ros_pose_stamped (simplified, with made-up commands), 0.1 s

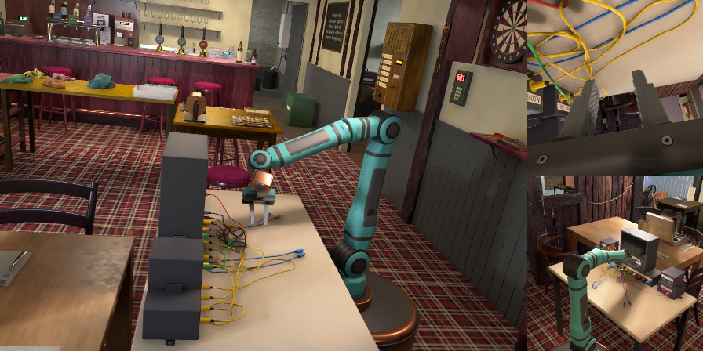R 577 201 122, 12 67 -73, -99 17 -1, 35. Camera 1056 1527 767, -32 -89 -32, -95 30 12
pose: {position: {x: 0.5773, y: 0.2011, z: 0.1215}, orientation: {x: -0.601, y: 0.710, z: 0.235, w: 0.282}}
gripper: {position: 0.0351}

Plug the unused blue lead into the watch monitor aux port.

pose: {position: {x: 0.5570, y: 0.2008, z: 0.1135}, orientation: {x: -0.684, y: 0.635, z: 0.265, w: 0.243}}
